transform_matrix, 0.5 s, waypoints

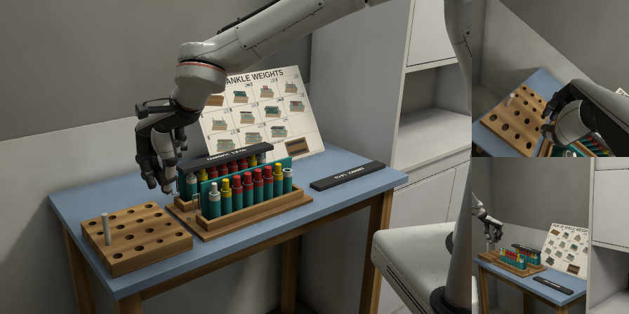R 326 599 951, 2 0 -100, 87 49 2, 17, tips 22 47 177, 34 85 178, 9 86 178, -14 58 90, -31 56 80. Base. Camera -548 593 1357, 91 -16 -38, -18 -98 -1
matrix: -0.488 0.873 0.020 0.326 0.873 0.488 0.004 0.599 -0.006 0.019 -1.000 0.951; gripper: 0.017; thumb: 0.022 0.047 0.177; index: 0.034 0.085 0.178; middle: 0.009 0.086 0.178; ring: -0.014 0.058 0.090; little: -0.031 0.056 0.080
base: 0.000 0.000 0.000

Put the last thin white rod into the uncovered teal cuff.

matrix: -0.487 0.873 0.011 0.296 0.873 0.487 0.004 0.698 -0.002 0.011 -1.000 0.942; thumb: 0.022 0.046 0.176; index: 0.033 0.086 0.178; middle: 0.009 0.086 0.177; ring: -0.014 0.058 0.093; little: -0.030 0.056 0.084
